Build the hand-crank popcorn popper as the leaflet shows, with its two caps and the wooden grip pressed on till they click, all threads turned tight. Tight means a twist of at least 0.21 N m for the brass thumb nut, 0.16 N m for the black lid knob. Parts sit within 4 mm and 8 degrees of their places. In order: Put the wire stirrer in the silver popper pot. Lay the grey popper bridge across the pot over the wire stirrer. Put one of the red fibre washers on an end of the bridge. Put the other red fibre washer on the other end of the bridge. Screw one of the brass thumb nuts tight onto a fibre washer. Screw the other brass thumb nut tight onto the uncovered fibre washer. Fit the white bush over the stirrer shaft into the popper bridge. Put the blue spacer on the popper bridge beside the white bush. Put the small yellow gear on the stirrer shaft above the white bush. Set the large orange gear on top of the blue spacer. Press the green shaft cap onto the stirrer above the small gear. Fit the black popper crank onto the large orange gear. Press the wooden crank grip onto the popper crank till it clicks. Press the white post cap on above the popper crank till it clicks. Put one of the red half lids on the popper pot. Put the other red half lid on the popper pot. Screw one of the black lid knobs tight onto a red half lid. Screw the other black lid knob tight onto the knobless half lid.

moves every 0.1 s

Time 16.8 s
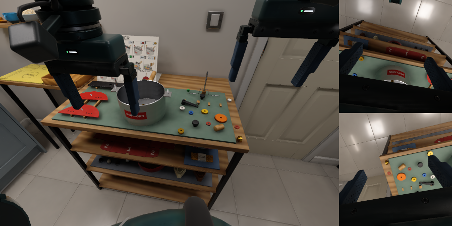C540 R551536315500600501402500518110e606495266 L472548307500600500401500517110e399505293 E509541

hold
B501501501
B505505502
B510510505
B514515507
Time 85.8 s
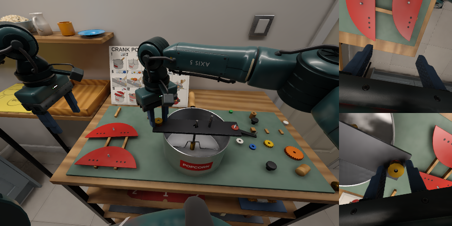C540 R496583336500600500417500444033e563529302 L428577329500600500491500400078e376529275 E509541

R500500500
hold
R500500500500504500500
R500500500500524500500
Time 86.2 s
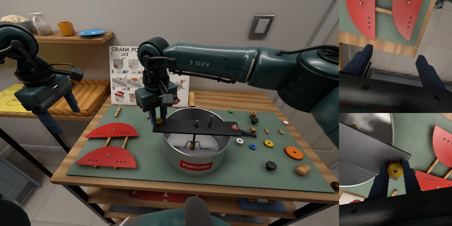C540 R496583336500600500416500446025e563529302 L428577329500600500491500400078e376529275 E509541

R500500500500544500500
R501500500500553499500
R501500500500554499500
R501500500499555499500e498491498
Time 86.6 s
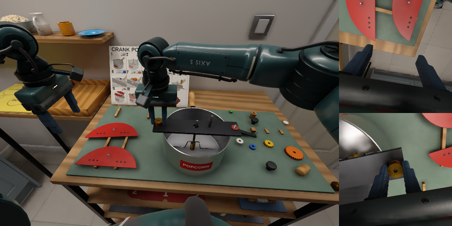C540 R496583336499600500400499507025e563528302 L428577329500600500491500400078e376529275 E509541

R501500500499555499500
R501500500500555499500
R501500500500555499500
R501500500499555499500
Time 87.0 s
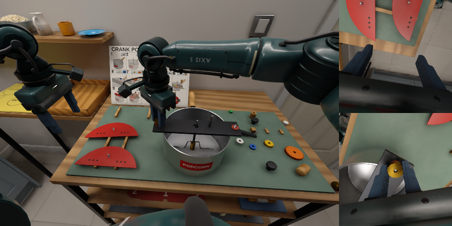C540 R496583336499600501447499585025e562524301 L428577329500600500491500400078e376529275 E509541

R501500500499555499500
R501500500499555499500
R501500500499555499500e497490497
R501500500499555499500
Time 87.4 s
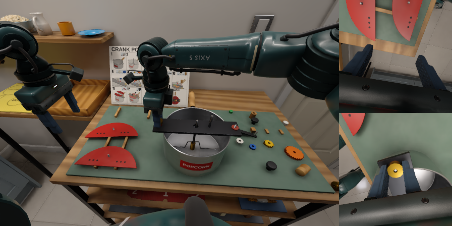C540 R496583336499600501517499599025e561521300 L428577329500600500491500400078e376529275 E509541

R501500500499555499500
R501500500499555500500
R501500500499555500500
R501501500499554500500
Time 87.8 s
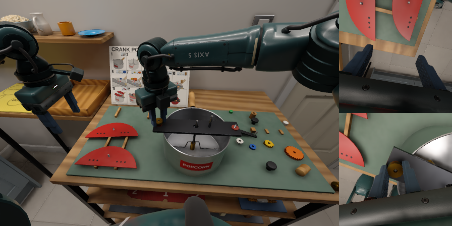C540 R496583336500600501589500545025e560517299 L428577329500600500491500400078e376529275 E509541

R501501500499555500500e495488495
R501501500499555500500
R501501500499555499500
R501501500499555499500
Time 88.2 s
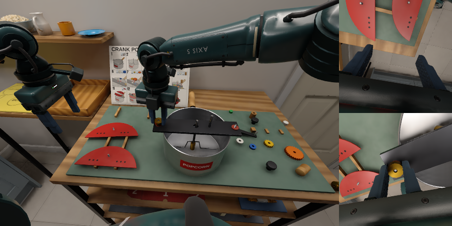C540 R496583336499600500593501464025e558512297 L428577329500600500491500400078e376529275 E509541

R501501500500555499500
R501501500500555499500
R501501500499555499500
R501501500499555499500
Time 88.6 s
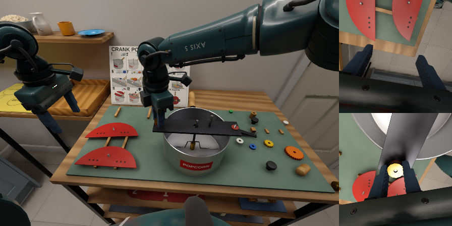C540 R496583336499600500535501406025e555507295 L428576329500600500491500400078e376529275 E509541

R501501500500551499500
R501501500500531499500
R501501500500511499500
hold
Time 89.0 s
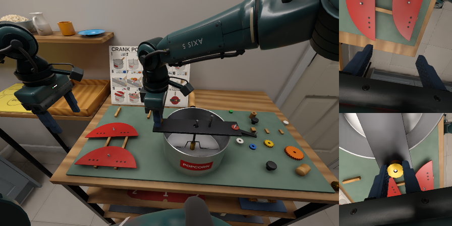C540 R496583336499600501487501401025e553505293 L428576329500600500491500400078e376529275 E509541

hold
R501501501499499500511
hold
R501501500500500499500
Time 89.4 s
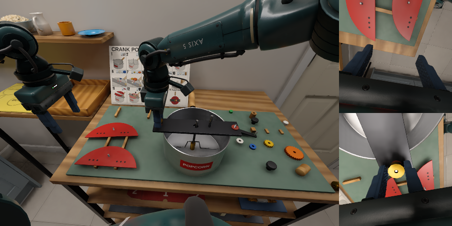C540 R496583336499600500487500401035e553505293 L428576329500600500491500400078e376529275 E509541

R500500499
R499499499500496500500
R500500500500477500500
R500500500500458500500
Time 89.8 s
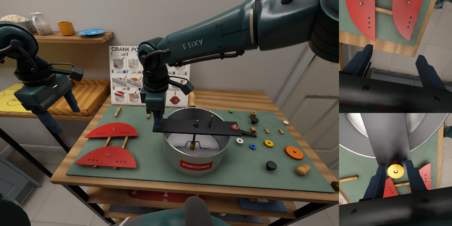C540 R496583335500600500501500400036e553506294 L428576329500600500491500400078e376529275 E509541

R500500500500450500500
R500500500500449501500
R499500500500449501500
R500500500500448500500e505508504
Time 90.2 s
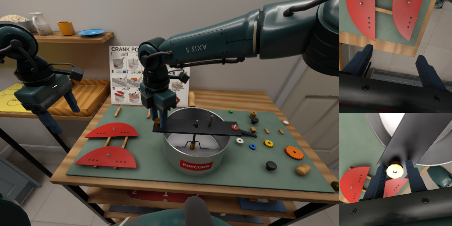C540 R496583335499600500571500429036e557511296 L428576329500600500491500400078e376529275 E509541

R500500500500449500500
R500500500500449500500
R500500500500448501500
R500500500501448501500
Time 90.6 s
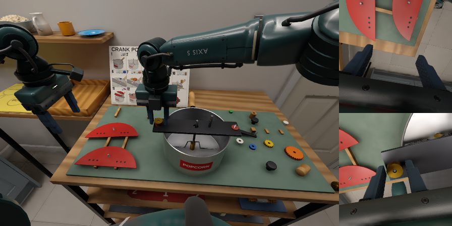C540 R496583336500600500600500500036e559515298 L428577329500600500491500400078e376529275 E509541

R500500500501449500500
R499500500500449500500
R499500500500449500500
R500500500500449500500
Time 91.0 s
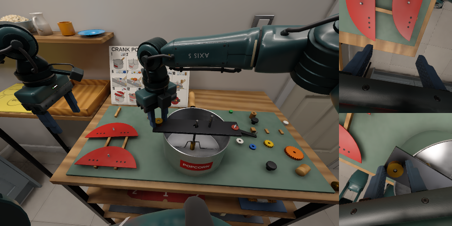C540 R496583336500600500577500563036e561519300 L428577329500600500491500400078e376529275 E509541

R500500500500448500500e501506502
R500500500500448501500
R500500500500449501500
R500500500500449500500
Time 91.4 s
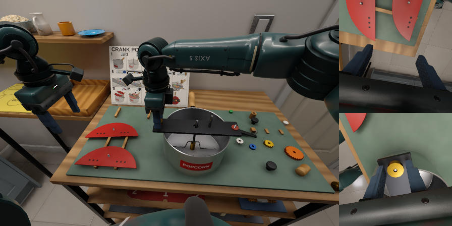C540 R496583336500600500500500600036e562522301 L428577329500600500491500400078e376529275 E509541

R500500500500448500500
R500500500500448500500
R500500500500449501500
R500500500500449501500
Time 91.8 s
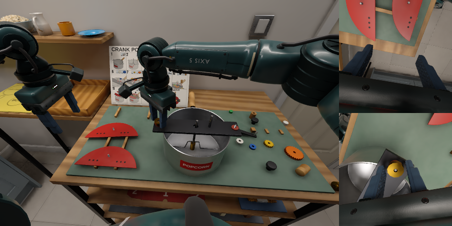C540 R496583336500600500430500571036e562526302 L428577329500600500491500400078e376529275 E509541

R500500500501448500500e500503501
R500501499501452500500
R500500500500470500500
R500500501
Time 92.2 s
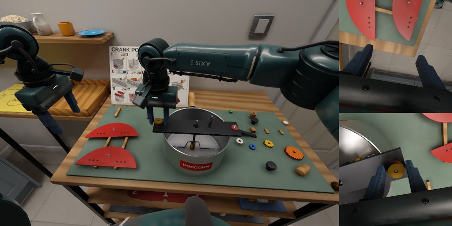C540 R496584336500600500401500514036e563528302 L428577329500600500491500400078e376529275 E509541

hold
R500500499500500500464
hold
R500500500
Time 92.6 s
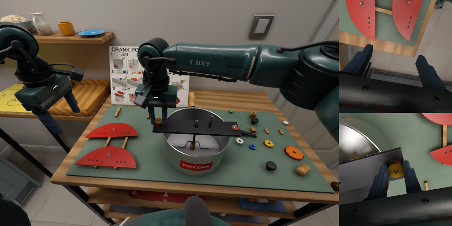C540 R496584335500600500401500512026e563528302 L428577329500600500491500400078e376529275 E509541

hold
R501500500500504500500
R501500500500523500500
R501500500500543499500
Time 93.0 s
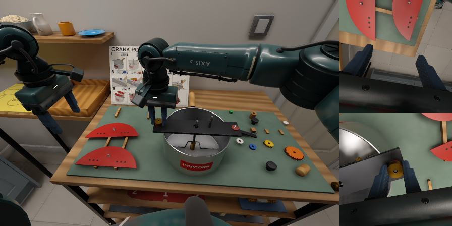C540 R496584335499600500404499527025e563527302 L428577329500600500491500400078e376529275 E509541

R501500500500551499500
R501500500499553499500
R501500500499553499500e499491497
R501500500499553499500
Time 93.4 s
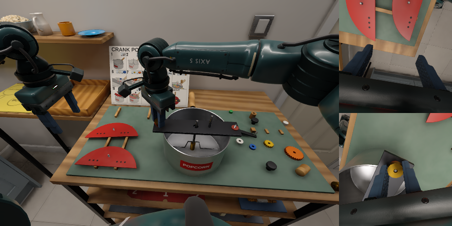C540 R496584336499600500451499587025e562525301 L428577329500600500491500400078e376529275 E509541

R501500500499553499500
R501500500499553499500
R501500500499553499500
R501500500499554499500
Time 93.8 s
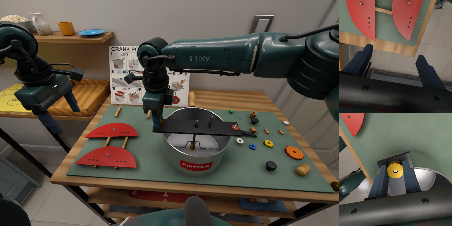C540 R496583336499600501519500598025e561521300 L428577329500600500491500400078e376529275 E509541

R501500500499553499500
R501500500499553500500e497488496
R501500500499553500500
R501500500499553499500
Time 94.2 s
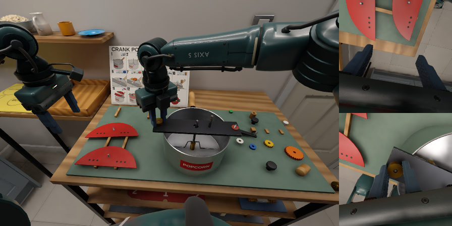C540 R496584336499600500589500545025e560517299 L428577329500600500491500400078e376529275 E509541

R501500500499553499500
R501500500500553499500
R501500500500553499500
R501500500500549499500
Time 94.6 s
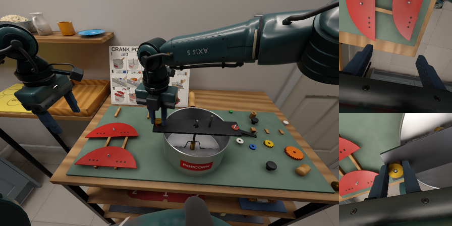C540 R496584336499600500594501467025e558513297 L428577329500600500491500400078e376529275 E509541

R501500500500531499500
hold
R501500500500503500500
hold
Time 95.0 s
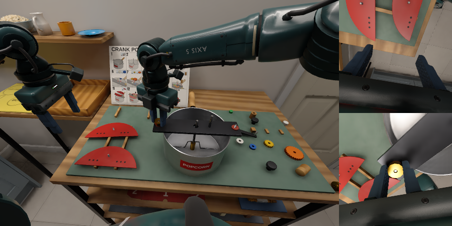C540 R496584336500600500583500444025e557512297 L428577329500600500491500400078e376529275 E509541

R501500500500505500500
R501500500500524500500
R501500500500541500500
R501500500500531500500
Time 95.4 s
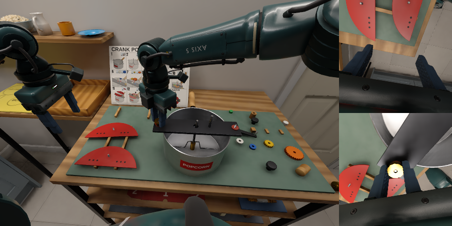C540 R496584336500600501562501421026e557510296 L428577329500600500491500400078e376529275 E509541

R501500500499513500500
hold
hold
R500500500500502500512
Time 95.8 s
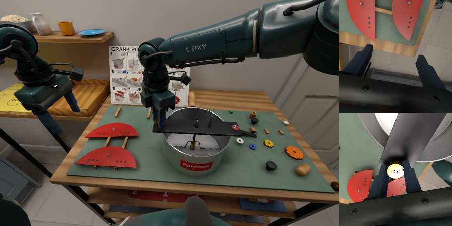C540 R496584336499600500553501415026e556510296 L428577329500600500491500400078e376529275 E509541

hold
hold
hold
hold
hold
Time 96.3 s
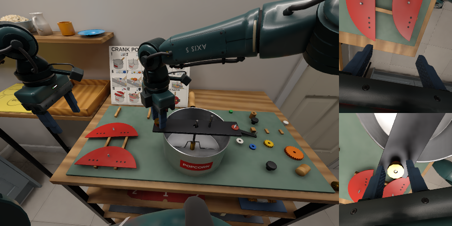C540 R496584336499600500552501415038e556509296 L428577329500600500491500400078e376529275 E509541

R500494500
R500487500
R500484500
R500486500
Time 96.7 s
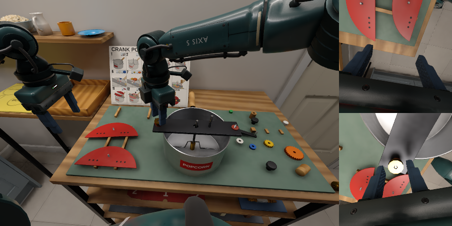C540 R496579336499600500552501415038e557508295 L428577329500600500491500400078e376529275 E509541

R500492500
hold
hold
R500500500
B500500501
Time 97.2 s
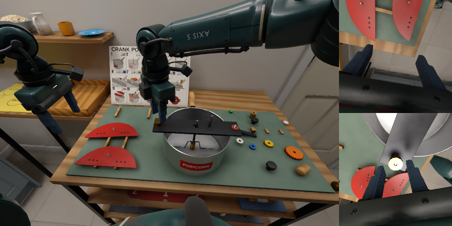C540 R496577336499600500552501415038e557507294 L428577329500600500491500400078e376529275 E509541

B500497509
B499492524
B499487540
B499482553
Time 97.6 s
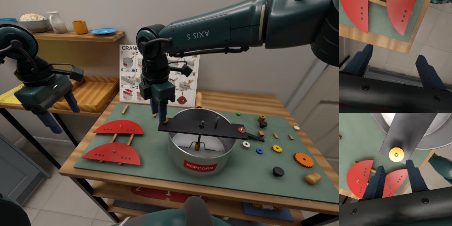C540 R496577336499600500552501415038e557507294 L428577329500600500491500400078e376529278 E509541

B499479562
B499478567
B499478567
B499479562
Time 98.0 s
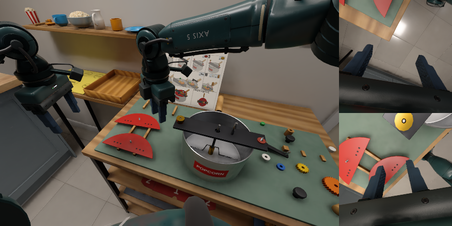C540 R496577336499600500552500415038e557507294 L428577329500600500491500400078e376529275 E509541

B499482553
B499487541
B499492525
B500497509
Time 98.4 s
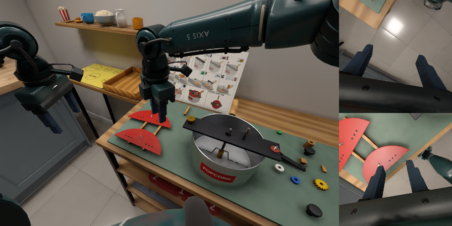C540 R496577336499600500552500415038e557507295 L428577329500600500491501400078e376529275 E509541

hold
hold
hold
hold
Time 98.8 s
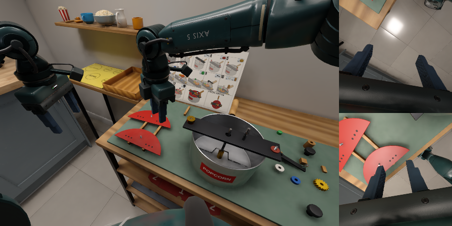C540 R496577336499600500552501415038e557507294 L428577329500600500491500400078e376529275 E509541

hold
hold
E490500
E466500
E437500
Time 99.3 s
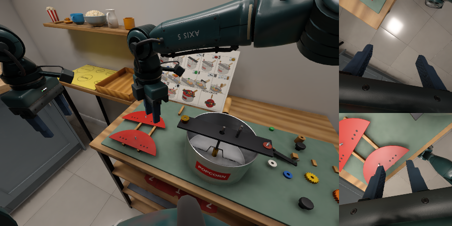C540 R488577335499600500559501419038e551507298 L420577323500600500499500400078e373529265 E505541

E420500
E425500
E450500
hold
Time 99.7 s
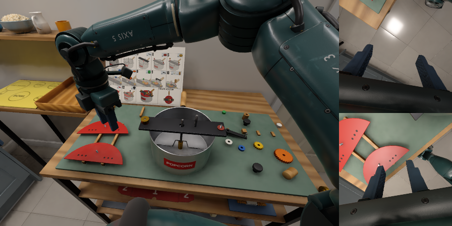C540 R459577326499600500579501439038e530507310 L397577295500600500528500404078e369529226 E488541

hold
hold
hold
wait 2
R515497498500501501500
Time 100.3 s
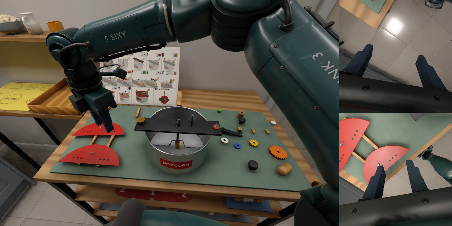C540 R457577326499600500580501441038e528507310 L396577293500600500529500404078e369529224 E487541

R531495495500503502500
R543496494500505504500
R549500493500506504500
R552503492500507505500
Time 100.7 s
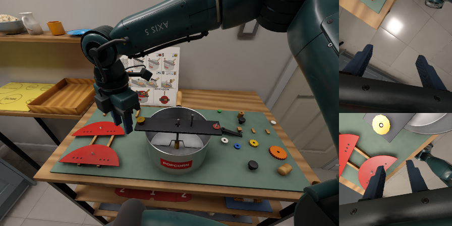C540 R474576323494600501576505435038e548500312 L396577293500600500529500404078e369529224 E487541

R552504492499507505500
R553504492499508505500
R553505492499508506500
R552506492499508506500
